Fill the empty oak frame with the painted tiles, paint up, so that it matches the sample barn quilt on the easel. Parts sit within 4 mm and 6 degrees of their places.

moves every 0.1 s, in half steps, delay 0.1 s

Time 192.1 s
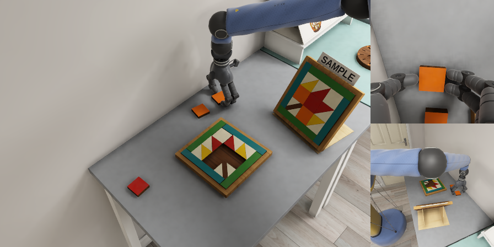C549 R520761515500600502552501415054t500461663i515538664m485537664e617637478

hold
Rt500504496i500495496m500496496
Rt500507496m500495496
Rt500505496i500495497m500495497
Ri500496499m500496499
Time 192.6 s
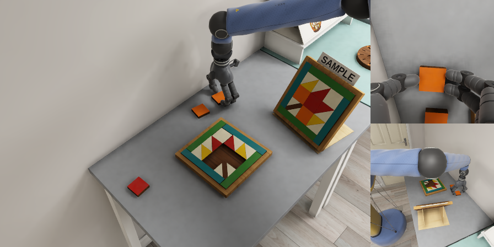C549 R520761515500600502552501415047t500465660i515534661m485534661e617637478

Rt500495503i500495500m500499500
Rt500497503i500499500
Rt500501501i500499499m500498499
hold
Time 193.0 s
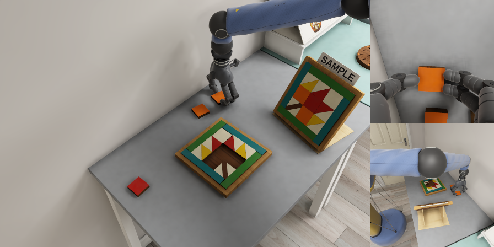C549 R520761515500600502552501415046t500463661i515531660m485532660e617637478

Rt500504497i500497499m500497499
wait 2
R499488497t500503499m500497499
R501476494
R503466474500498500500
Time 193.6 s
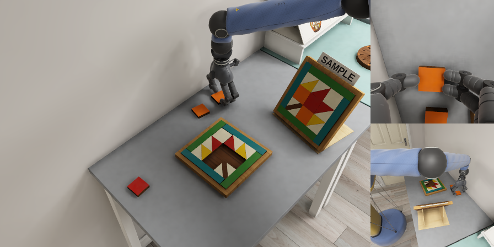C549 R520760515500600502552501415045t500464660i515531660m485531660e617636478

R505460453500496500500
R506456428500494500500
R507460408500494500500e524476502
R508476390498492499500e520484502
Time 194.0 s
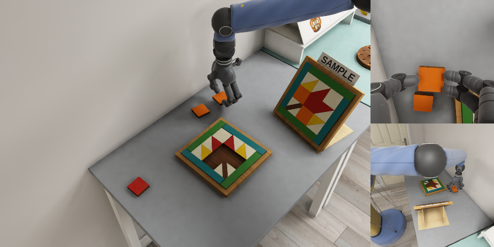C549 R521752503499600502555502416044t500464660i515531660m485531660e622632479

R508488381498490499500e511496501
R512498379498490499500e506502501
R512498379496492498500e506500501
R511498376496492500500
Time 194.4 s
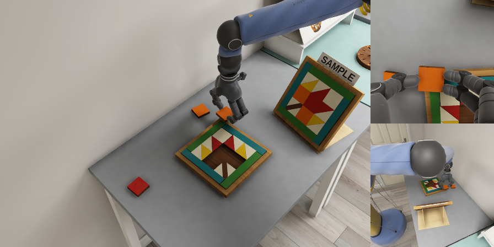C549 R523750478499600503561502420044t500464660i515531660m485531660e626628479

R509498375498490499500
R509500375498490499500
R510502378496492498500e479504497
R509510393496492498500e474508497
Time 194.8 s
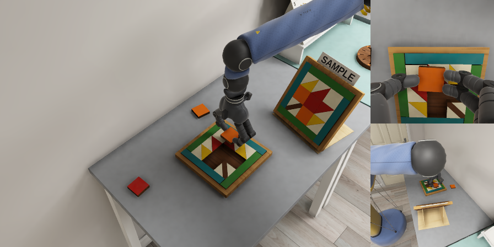C549 R526750451499600502566502425044t500464660i515531660m485531660e625628479

R506516410498494499500e476514498
R504516434498496499500
R503510456498496499500
R502502476
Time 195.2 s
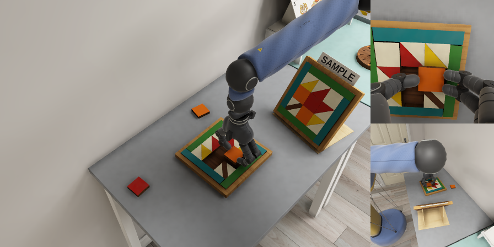C549 R527754435500600502569502427044t500464660i515531660m485531660e619630478

hold
hold
hold
R499500497
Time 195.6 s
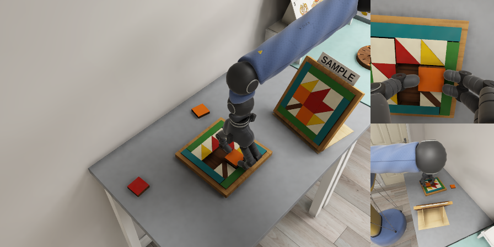C549 R527754433500600501569501428044t500464660i515531660m485531660e618631478

R499502497
R502506496
R502508496
R499508497
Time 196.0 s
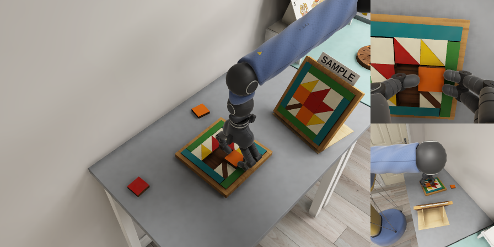C549 R528755433500600501569501428044t500464660i515531660m485531660e617631478

R499506497i500496499m500496499
R502502496
R503500495
hold
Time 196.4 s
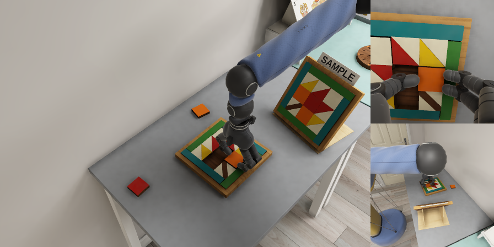C549 R528757433500600501569501428044t500464660i515530660m485530660e617633478

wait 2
Rt500502499i500499499m500498499
Rt500499500i500499500m500499500
Rt500498502i500502500m500502500
Rt500497504i500503500m500503500
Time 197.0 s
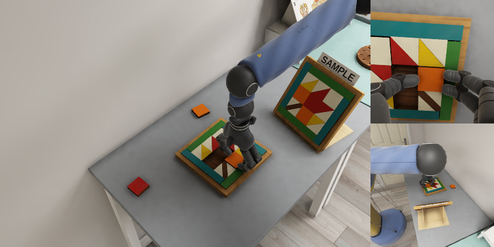C549 R528757432500600501569501428045t500463660i515530660m485530660e617633478

Rt500500501i500506502m500505502
Rt500501499m500504502
Rt500502498
hold
